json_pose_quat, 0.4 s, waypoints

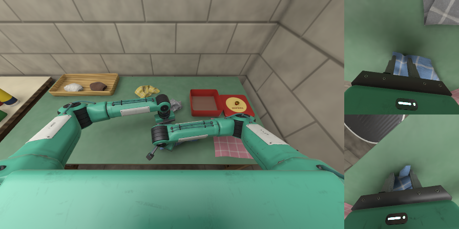R 361 39 13, 13 -6 -99, 41 91 0, 42. L 483 39 14, -14 -5 -99, 30 -95 0, 32. Base. Head 0 54. Camera 126 0 660, 58 0 -81, 0 -100 0
{"right": {"position": [0.361, 0.039, 0.013], "rotation": [0.071, 0.210, 0.975, -0.015], "gripper": 0.042}, "left": {"position": [0.483, 0.039, 0.014], "rotation": [0.012, 0.986, 0.153, -0.072], "gripper": 0.032}, "base": [0.000, 0.000, 0.000], "head": [0.002, 0.948]}

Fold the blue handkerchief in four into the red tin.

{"right": {"position": [0.365, 0.045, 0.012], "rotation": [0.072, 0.210, 0.975, -0.009], "gripper": 0.035}, "left": {"position": [0.482, 0.039, 0.012], "gripper": 0.025}}
